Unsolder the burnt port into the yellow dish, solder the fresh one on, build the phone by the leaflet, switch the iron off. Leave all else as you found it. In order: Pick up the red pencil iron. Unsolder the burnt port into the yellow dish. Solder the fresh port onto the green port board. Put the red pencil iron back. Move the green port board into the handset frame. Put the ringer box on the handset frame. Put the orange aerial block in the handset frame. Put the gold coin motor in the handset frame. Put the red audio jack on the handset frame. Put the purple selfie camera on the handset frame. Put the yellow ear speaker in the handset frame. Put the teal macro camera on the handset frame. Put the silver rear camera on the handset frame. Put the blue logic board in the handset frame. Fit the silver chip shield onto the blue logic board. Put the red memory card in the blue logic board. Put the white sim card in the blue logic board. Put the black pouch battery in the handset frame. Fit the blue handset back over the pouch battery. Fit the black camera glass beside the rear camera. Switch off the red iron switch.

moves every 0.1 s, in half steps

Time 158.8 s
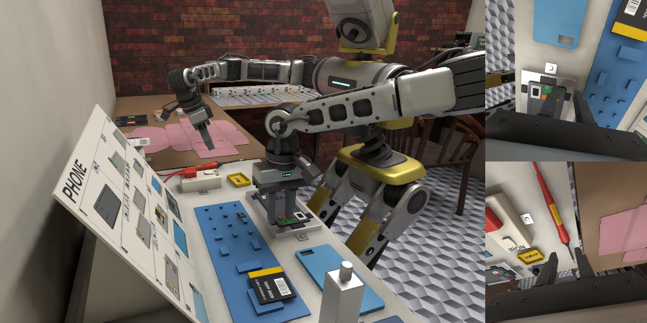C522 R475581479533594510470500595033e488529538 L520592393501600501404501471027e583516366

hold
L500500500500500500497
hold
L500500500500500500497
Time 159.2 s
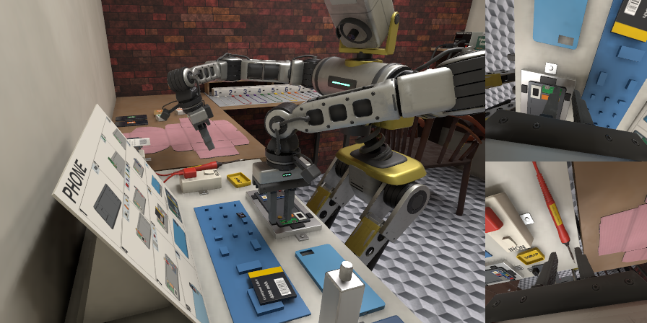C522 R475581479533594510470500595033e488529538 L520592393501600501404501471021e583516366

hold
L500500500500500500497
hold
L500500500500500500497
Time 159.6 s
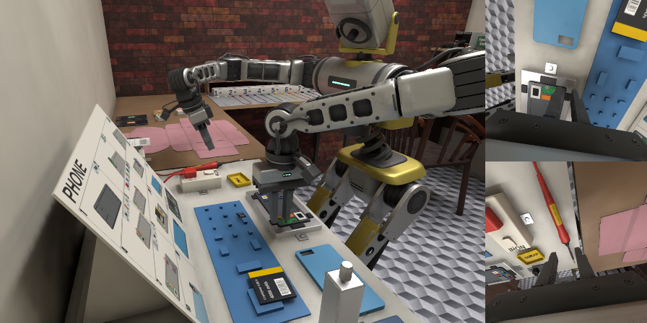C522 R475581479533594510470500595033e488529538 L520592393501600501404501471015e583516366

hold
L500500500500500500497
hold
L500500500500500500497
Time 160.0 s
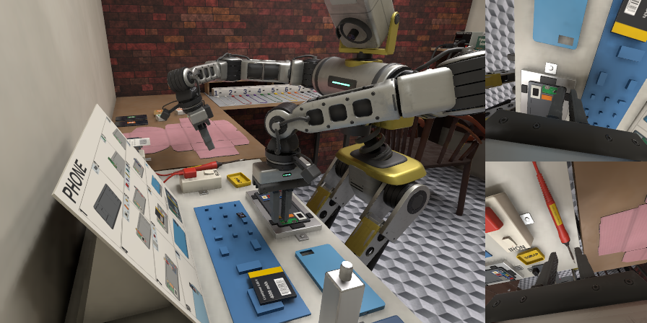C522 R475581479533594510470500595033e488529538 L520592393501600501404501471008e583516366

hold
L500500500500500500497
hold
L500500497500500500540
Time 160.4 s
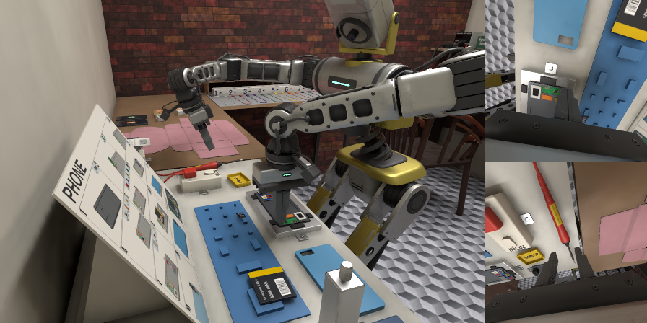C522 R475581479533594510469500595033e488529538 L520592393501600501404501471000e583516366

L498500487500500500540
L495500472500500500540
L490498450502500501536
L487498431
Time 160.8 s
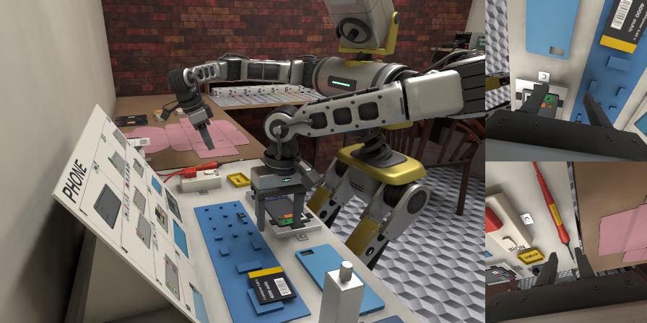C522 R475581479533594510469500595033e488529538 L519592385501600502404501471069e585517365

L485498416
L481498408
L481496405502502501500e494506500
L483496406
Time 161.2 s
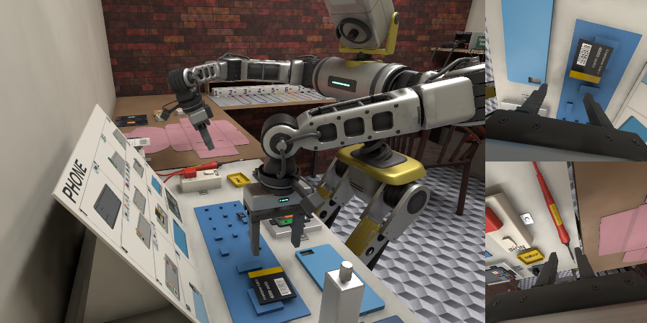C522 R475581479533594510470500595033e488529538 L516591368501600502404501471069e585519364

L483496415
L487500429499500502500
L489500451
L493500471
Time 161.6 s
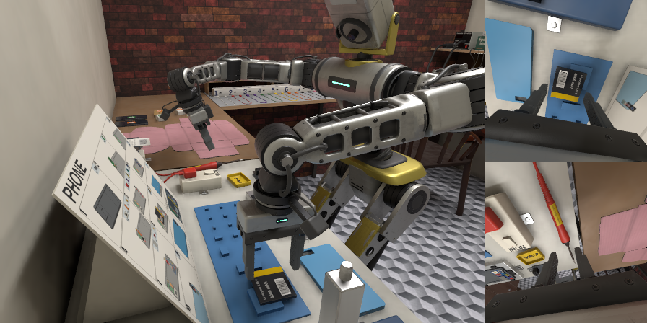C522 R475581479533594510470500595033e488529538 L513591352500600503404500472069e582521365

hold
L500500497
hold
hold
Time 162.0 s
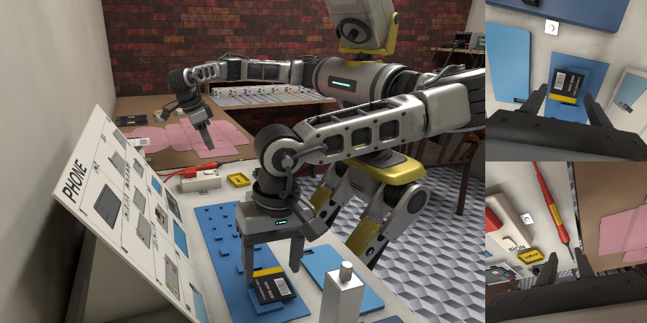C522 R475581479533594510470500595033e488529538 L512591351500600502404500472069e582522365

hold
hold
hold
L502508501500502500500
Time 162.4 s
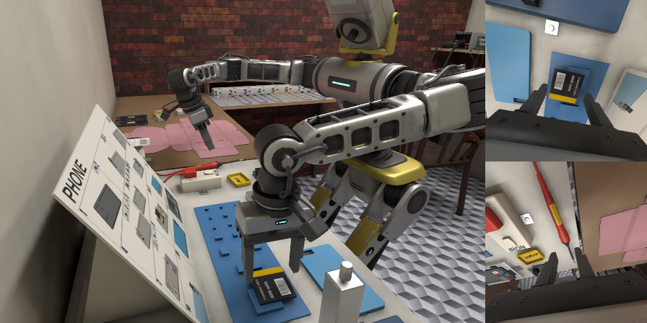C522 R475581479533594510470500595033e488529538 L512591351499600502404500472069e582522365

L500516503500504500500
L502520501
L500518500
L500516500
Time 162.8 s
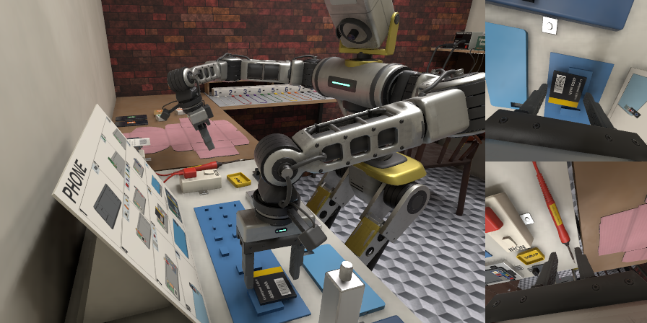C522 R475581479533594510469500595033e488529538 L513595351500600502404500474069e582523365

L499514502
L500510500
L500506500
L500504500
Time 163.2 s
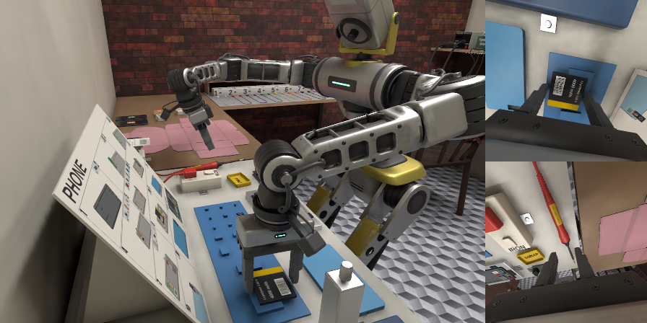C522 R475581479533594510469500595033e488529538 L513597351500600502404500474069e581524365

hold
hold
L500500500500500500497
L500500500500500500496
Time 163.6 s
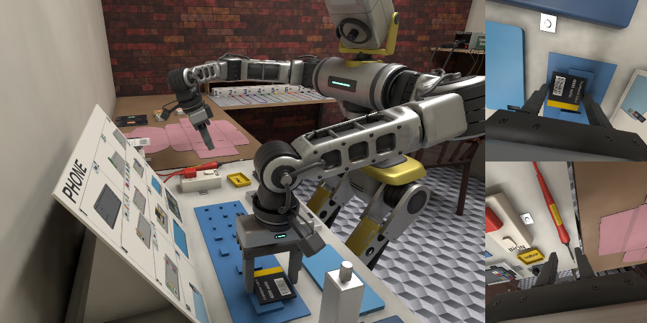C522 R475581479533594510469500595033e488529538 L513597351499600502404500473066e581524365

hold
L500500500500500500497
hold
L500500500500500500497
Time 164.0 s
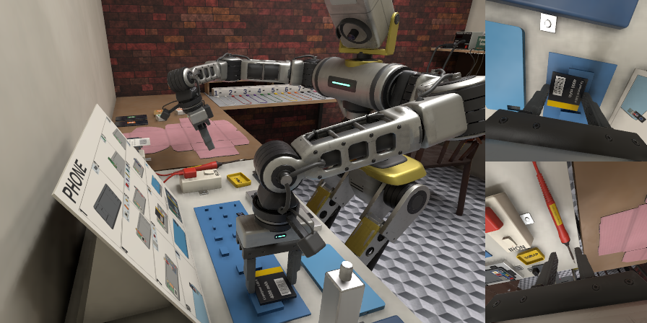C522 R475581479533594510470500595033e488529538 L512597351499600502404500473062e581524365

hold
hold
hold
hold
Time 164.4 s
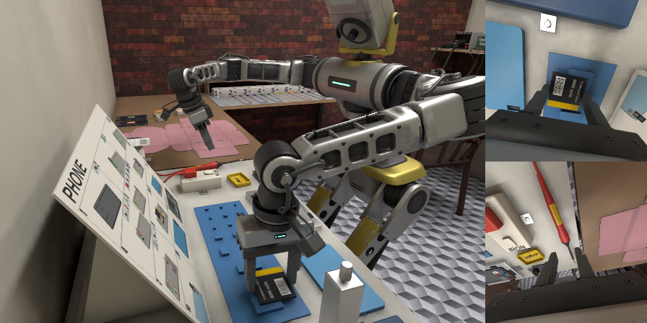C522 R475581479533594510470500595033e488529538 L512597351499600502404500473061e581524365

L500494500
L502488501e497490500
L502480507e503486500
L503476518e508482499
